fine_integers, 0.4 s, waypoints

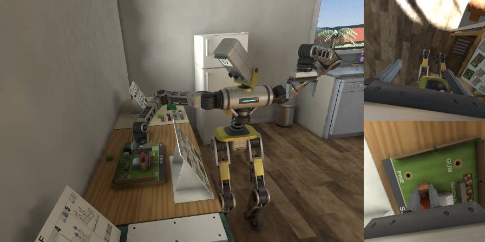R 193 -627 855, 18 0 -98, -1 -100 0, 21. L 289 181 1208, 0 0 -100, 0 -100 0, 110. Base. Camera 1254 -495 1540, -92 8 -39, 11 99 -5
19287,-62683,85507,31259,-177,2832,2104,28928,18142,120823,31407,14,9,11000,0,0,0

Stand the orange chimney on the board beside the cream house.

19278,-62696,85456,31261,-178,2828,3204,28925,18145,120841,31410,15,6,11000,10,3,1
